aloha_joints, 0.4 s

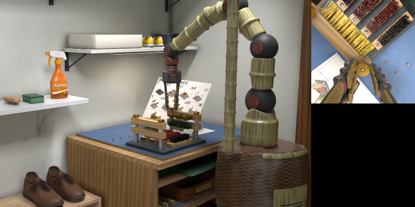R joints -23 -2 31 96 -1 55 -139, 495 197 175, 0 -1 -100, 30 96 -1, 27. Torso joints 190. Base. Camera -1406 1107 541, 91 -39 -17, -40 -92 1
[-0.406, -0.028, 0.540, 1.672, -0.010, 0.959, -2.429, 0.21, 0.190, 0.000, 0.000, 0.000]

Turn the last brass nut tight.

[-0.408, -0.029, 0.539, 1.674, -0.011, 0.954, -1.409, 0.13, 0.190, 0.000, 0.000, 0.000]
